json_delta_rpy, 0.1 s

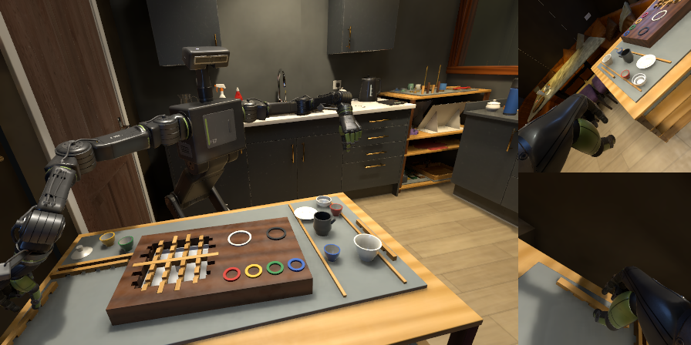R 281 -762 50, 0 0 -100, -62 -79 0, 17, tips 15 24 125, 15 70 125, 7 43 74, -10 40 66, -21 39 59. L 517 340 180, 5 0 -100, -72 69 -3, 14, tips 15 -27 125, 16 -67 126, 6 -44 74, -10 -41 66, -22 -39 59. Base. Camera 1007 -655 536, -67 64 -39, 71 70 -7

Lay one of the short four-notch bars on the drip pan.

{"right": {"position": {"x": 0.1, "y": 0.1, "z": -1.8}, "grip": 0.13, "thumb": {"thumb_x": 0.0, "thumb_y": 6.5, "thumb_z": 0.7}, "index": {"index_x": 0.1, "index_y": -4.7, "index_z": 0.0}}}
